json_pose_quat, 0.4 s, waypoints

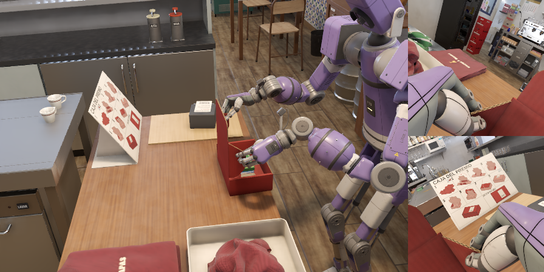R 533 -227 1006, 68 47 -56, 58 -82 2, 0, tips 16 38 124, 21 51 125, 7 49 125, -12 47 121. L 563 51 1005, 57 -60 -56, -74 -68 -2, 0, tips 16 -40 124, 21 -52 126, 4 -51 124, -12 -50 122. Base. Camera 930 1112 1764, -19 -84 -52, -96 26 -6
{"right": {"position": [0.533, -0.227, 1.006], "rotation": [0.133, -0.840, -0.273, -0.451], "gripper": 0.000, "thumb": [0.016, 0.038, 0.124], "index": [0.021, 0.051, 0.125], "middle": [0.007, 0.049, 0.125], "ring": [-0.012, 0.047, 0.121]}, "left": {"position": [0.563, 0.051, 1.005], "rotation": [0.180, 0.806, -0.361, 0.433], "gripper": 0.000, "thumb": [0.016, -0.040, 0.124], "index": [0.021, -0.052, 0.126], "middle": [0.004, -0.051, 0.124], "ring": [-0.012, -0.050, 0.122]}, "base": [0.000, 0.000, 0.000]}

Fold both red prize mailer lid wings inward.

{"right": {"position": [0.517, -0.201, 0.998], "rotation": [0.079, -0.852, -0.178, -0.486], "thumb": [0.020, 0.071, 0.107], "index": [0.019, 0.032, 0.116], "middle": [0.005, 0.040, 0.120], "ring": [-0.012, 0.043, 0.119]}, "left": {"position": [0.541, 0.028, 0.997], "rotation": [0.130, 0.828, -0.267, 0.475], "thumb": [0.019, -0.072, 0.107], "index": [0.018, -0.029, 0.116], "middle": [0.005, -0.045, 0.120], "ring": [-0.011, -0.044, 0.119]}}
